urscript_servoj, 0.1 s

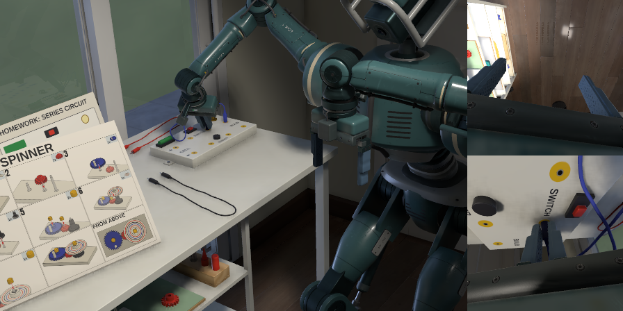R joints 13 120 -48 105 -88 80 -33, 181 -625 831, -45 -31 -84, 55 -83 1, 11. L joints 122 37 -95 105 -62 97 -111, 396 130 1006, 0 0 -100, 0 100 0, 110. Torso joints 261. Base. Camera 1313 989 1615, -55 -72 -41, -78 63 -6
servoj([0.2222, 2.0878, -0.8311, 1.8407, -1.5296, 1.3987, -0.5765]) # right
rq_move(230) # right
servoj([2.1222, 0.6473, -1.6631, 1.8385, -1.0826, 1.6874, -1.9412]) # left
rq_move(0) # left
set_torso([0.261])
set_base([0.000, 0.000, 0.0000])

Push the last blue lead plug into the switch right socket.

servoj([0.2213, 2.0875, -0.8311, 1.8405, -1.5297, 1.3980, -0.5762]) # right
rq_move(200) # right
servoj([2.1216, 0.6475, -1.6637, 1.8392, -1.0835, 1.6866, -1.9413]) # left
set_base([0.000, 0.000, 0.0001])
